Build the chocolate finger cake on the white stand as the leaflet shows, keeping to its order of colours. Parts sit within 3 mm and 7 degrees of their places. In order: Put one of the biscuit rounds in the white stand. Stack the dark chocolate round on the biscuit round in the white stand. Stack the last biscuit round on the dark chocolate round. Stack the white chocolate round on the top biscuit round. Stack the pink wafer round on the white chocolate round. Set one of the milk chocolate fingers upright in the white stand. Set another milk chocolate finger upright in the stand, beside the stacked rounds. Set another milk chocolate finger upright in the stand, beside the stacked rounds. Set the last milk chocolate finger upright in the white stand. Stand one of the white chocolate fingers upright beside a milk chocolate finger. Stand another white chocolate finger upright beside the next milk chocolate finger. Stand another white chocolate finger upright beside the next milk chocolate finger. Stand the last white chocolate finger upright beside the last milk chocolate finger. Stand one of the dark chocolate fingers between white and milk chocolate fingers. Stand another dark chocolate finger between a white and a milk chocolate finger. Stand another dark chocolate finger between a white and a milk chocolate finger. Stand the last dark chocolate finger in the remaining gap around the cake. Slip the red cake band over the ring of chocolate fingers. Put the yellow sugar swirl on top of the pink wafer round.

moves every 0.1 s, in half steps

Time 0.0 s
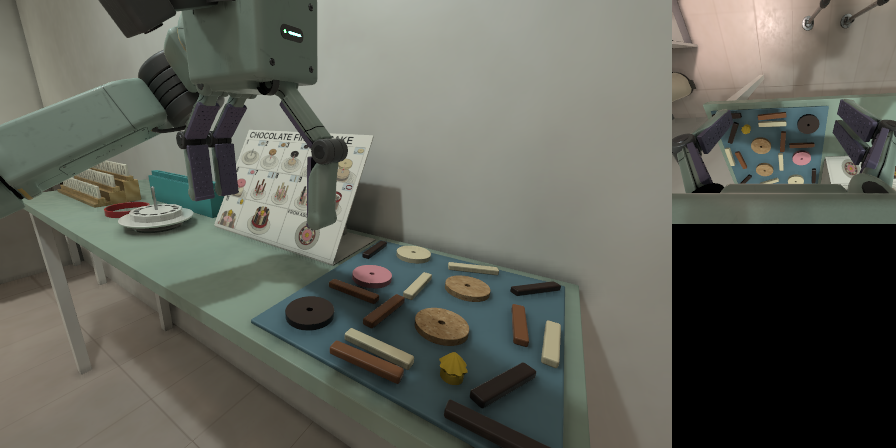C519 R484518312500600500422500563120e440490384

hold
B501498503
B502492509
B504484518
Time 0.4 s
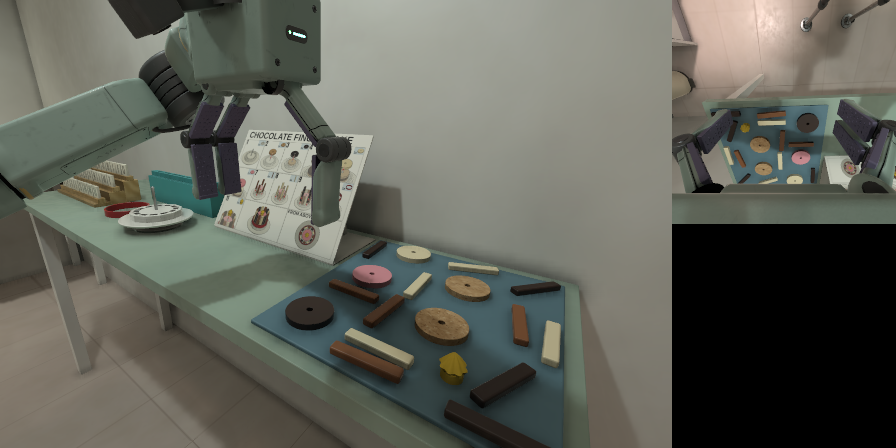C519 R485518314500600500421500561120e440490384

B506476527
B508470534
B509465540
B510462544
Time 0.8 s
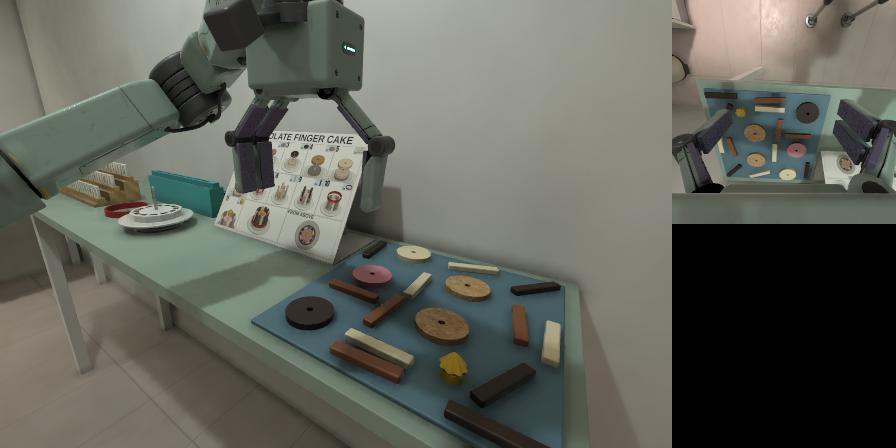C519 R494518323500600500415500553120e441490388

B511461545
B511461545
B511463543
B509467539
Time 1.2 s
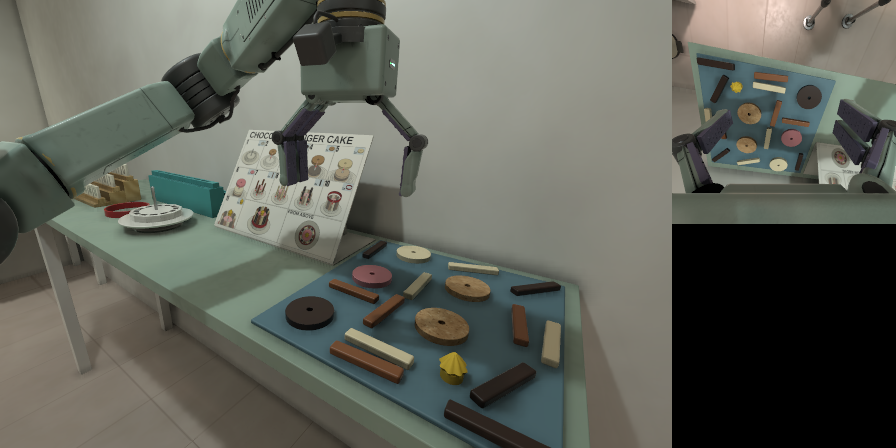C519 R504518336500600500409500542120e443490394

B508472533
B506478525
B503486515
B501494507
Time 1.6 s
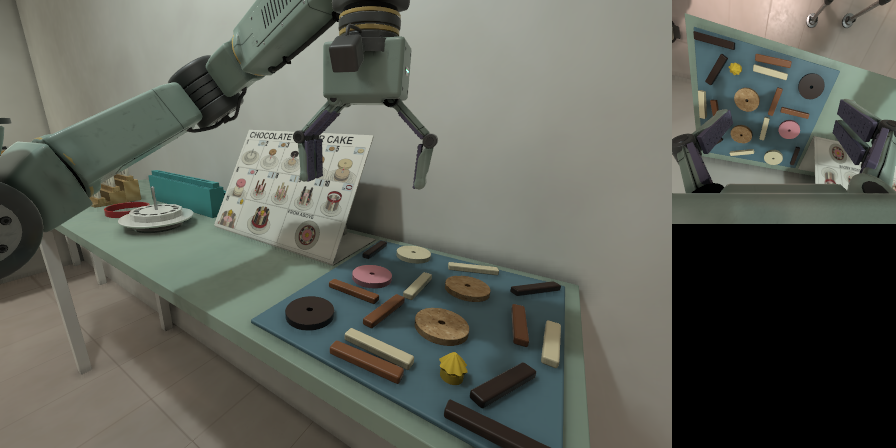C519 R508518343500600500407500536120e444490397

hold
hold
hold
hold
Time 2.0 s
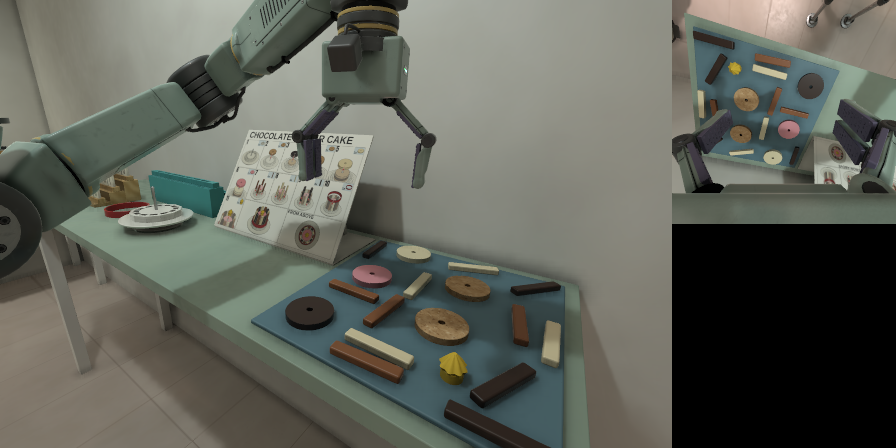C519 R508518343500600500407500536120e443490397

hold
hold
R508508502
R520518504500500500467
R548542508
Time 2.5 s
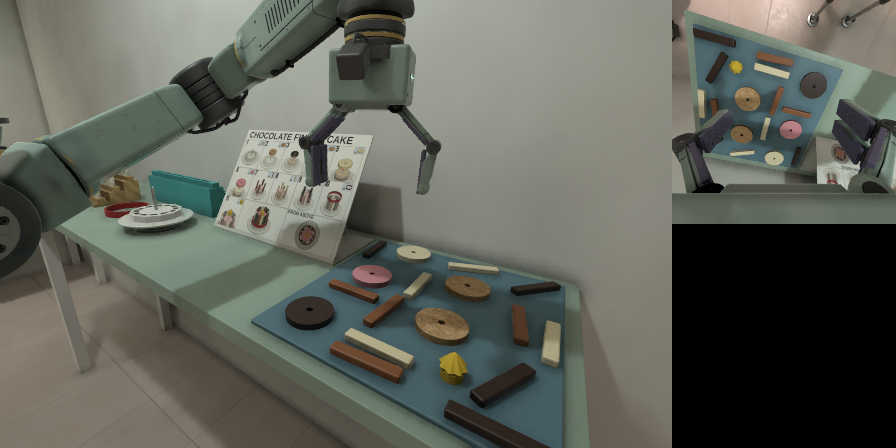C519 R510520344500600500407500536116e444491397

R576564512
R600582517
R608588519
R596588517
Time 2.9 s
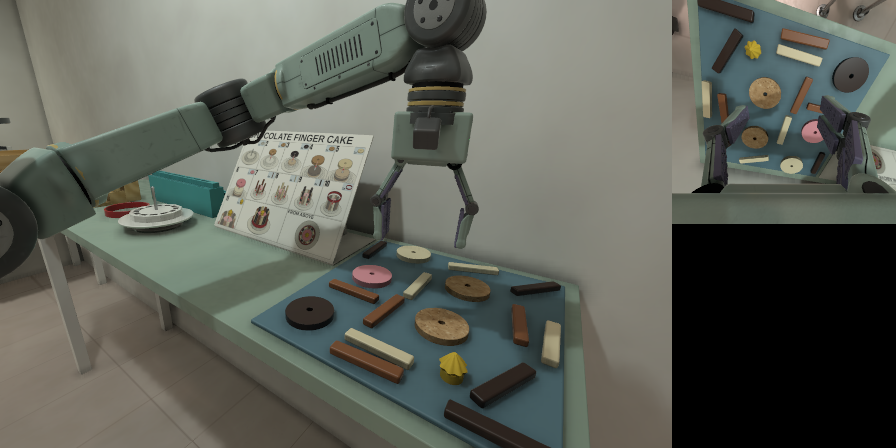C519 R531537347499600500407499536087e455498393

R578590512
R546582508
R522576504
R506552502
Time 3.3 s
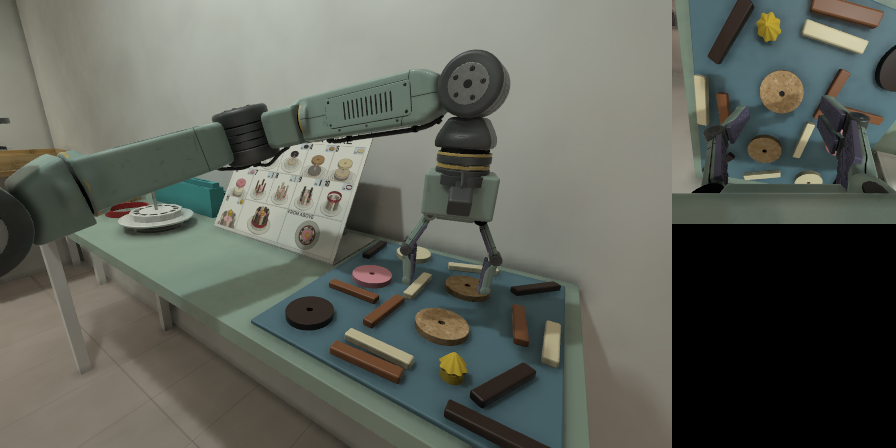C519 R539552348499600500407499536087e462507391

R500530500
R500510500
hold
hold
hold
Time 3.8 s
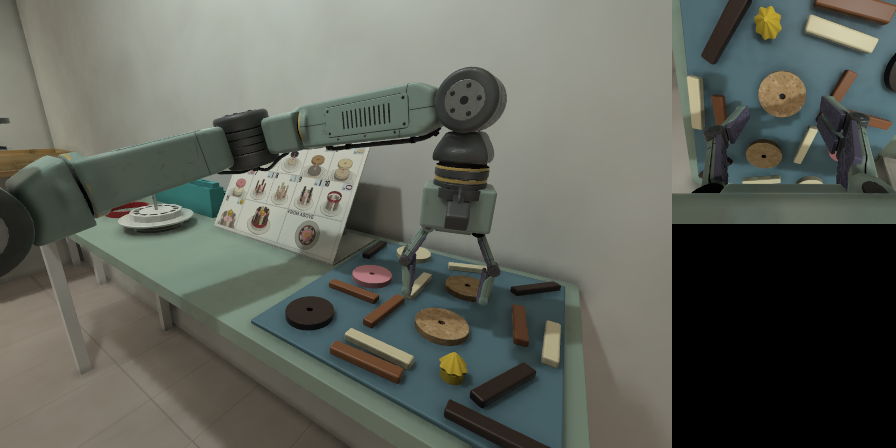C519 R539556348500600500407500536087e461509392

R500510494
R500522488
R500544490
R500556496
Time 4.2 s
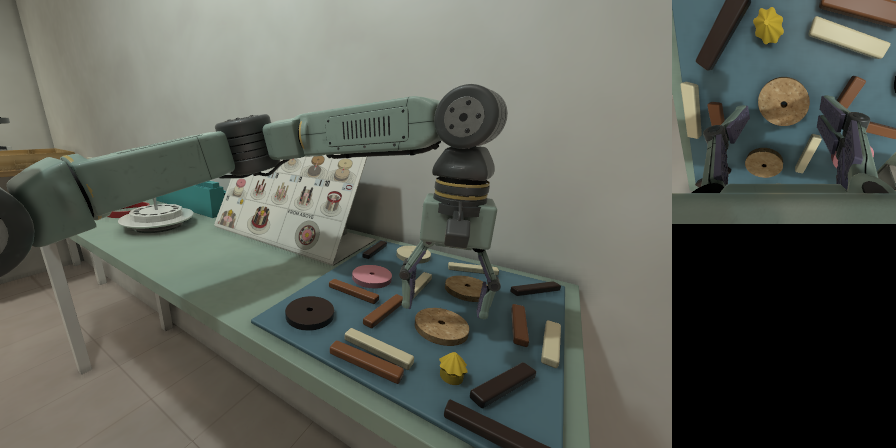C519 R539562346500600500407500536087e462511392

R500552500
R500534500
R498516500
hold
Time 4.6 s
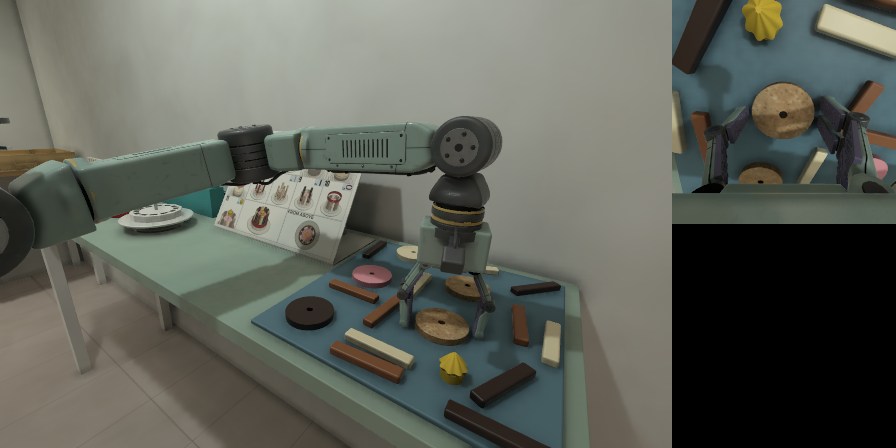C519 R539568346500600500407500536087e462515393

hold
R502500500500500500482
hold
R500500500
hold
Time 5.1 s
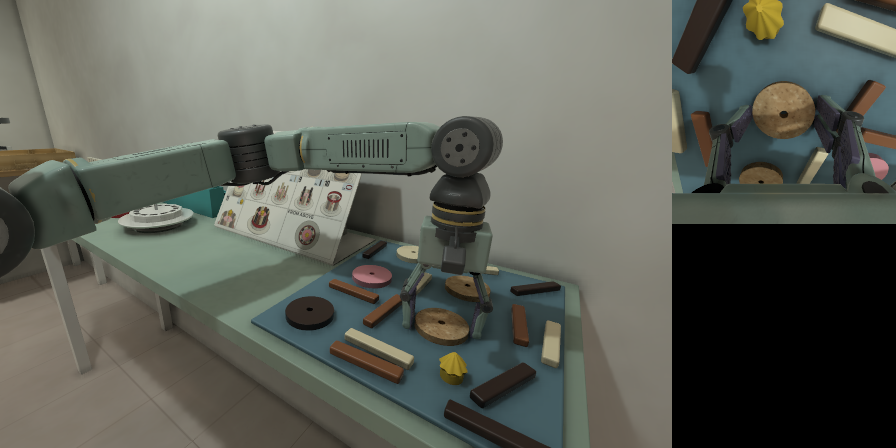C519 R539568346500600500407500536076e462515392

hold
R500500500500500500492
hold
R500500500
